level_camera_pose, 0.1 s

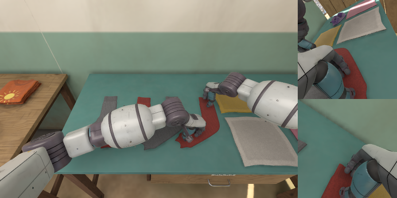R 347 627 597, 1 100 0, 7 0 100, 41, tips 22 27 153, 30 89 154, 6 89 154. L 203 630 368, 1 100 0, -89 0 -47, 40, tips 21 -28 153, 30 -88 155, 6 -89 154. Base. Head 0 46. Camera 1458, 0 72 70, 100 0 0
R587657399501600500507500600041t500500500i500500500m500500500 L551657342501600500411500453040t500500500i500500500m500500500 B500500500 E500500

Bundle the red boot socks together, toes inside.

R587657399501600500507500600040 L551658342501600500411501453040m500501500
